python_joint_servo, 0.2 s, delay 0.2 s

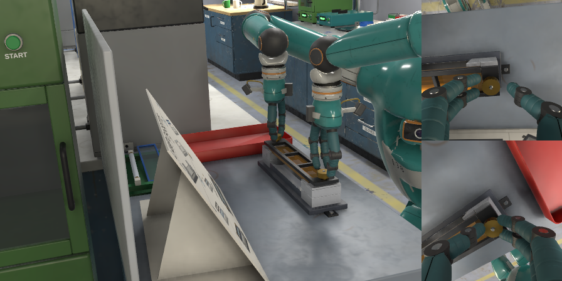R joints 140 104 -95 141 111 -86 -156, 339 -275 909, 0 0 -100, -77 -64 0, 17, tips 0 -17 144, 12 16 146, -12 18 146. L joints 146 44 -95 106 -64 76 149, 423 -16 918, 1 0 -100, 45 89 1, 38, tips 0 31 146, 12 -23 147, -12 -25 147. Torso joints 349. Base. Camera 1183 711 1334, -52 -79 -32, -83 56 -6
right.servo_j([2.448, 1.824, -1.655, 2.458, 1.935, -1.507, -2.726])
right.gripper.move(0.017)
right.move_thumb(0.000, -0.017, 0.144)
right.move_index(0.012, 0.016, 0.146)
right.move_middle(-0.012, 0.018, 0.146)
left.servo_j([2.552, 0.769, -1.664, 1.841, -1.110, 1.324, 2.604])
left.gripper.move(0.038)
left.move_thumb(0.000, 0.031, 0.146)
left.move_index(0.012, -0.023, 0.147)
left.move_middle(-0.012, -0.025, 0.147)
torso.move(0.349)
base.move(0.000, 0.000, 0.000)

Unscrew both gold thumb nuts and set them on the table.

right.servo_j([2.449, 1.822, -1.655, 2.459, 1.935, -1.503, -2.720])
right.gripper.move(0.003)
right.move_thumb(0.000, 0.004, 0.134)
right.move_index(0.012, -0.001, 0.139)
right.move_middle(-0.012, 0.001, 0.139)
left.servo_j([2.484, 0.770, -1.587, 1.827, -1.158, 1.384, 2.109])
left.gripper.move(0.033)
left.move_thumb(0.000, 0.026, 0.146)
left.move_index(0.012, -0.024, 0.147)
